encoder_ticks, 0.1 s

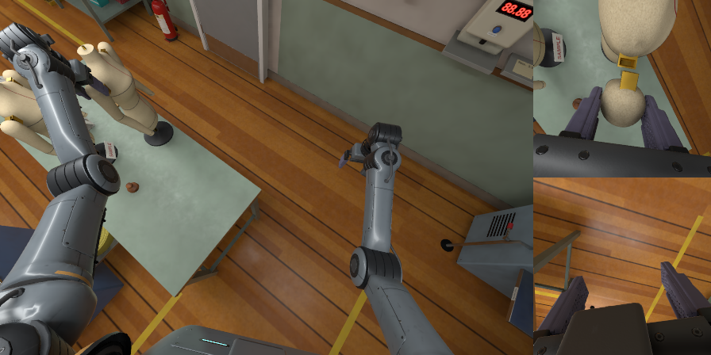R joints 30 1 1 72 0 -101 -1, 596 -259 269, 0 0 -100, 0 -100 0, 94. L joints 54 29 24 50 17 -94 152, 608 666 448, 25 8 -96, 41 -91 3, 49. Torso joints 623. Base. Camera 215 10 980, 36 7 -93, 19 -98 0
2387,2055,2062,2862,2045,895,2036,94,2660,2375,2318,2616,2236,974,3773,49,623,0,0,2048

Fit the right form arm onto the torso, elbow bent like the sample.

2387,2055,2062,2861,2045,895,2036,94,2663,2374,2318,2612,2235,976,3773,40,623,0,0,2048
